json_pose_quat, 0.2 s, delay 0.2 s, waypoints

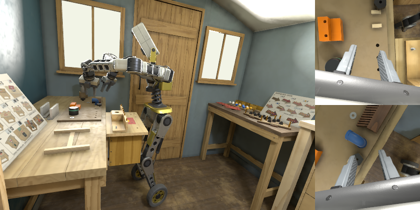R 383 -143 1022, 25 -42 -87, -87 -48 -2, 42. L 510 13 1027, -13 -44 -89, -88 47 -10, 42. Base. Camera 672 1107 1251, -53 -81 -25, -85 52 10
{"right": {"position": [0.383, -0.143, 1.022], "rotation": [0.118, 0.833, -0.494, 0.222], "gripper": 0.042}, "left": {"position": [0.510, 0.013, 1.027], "rotation": [0.170, 0.491, -0.839, 0.161], "gripper": 0.042}, "base": [0.000, 0.000, 0.000]}

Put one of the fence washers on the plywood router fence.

{"right": {"rotation": [0.118, 0.833, -0.493, 0.222]}, "left": {"position": [0.510, 0.013, 1.026], "rotation": [0.167, 0.491, -0.840, 0.159]}, "base": [-0.021, 0.001, -0.178]}
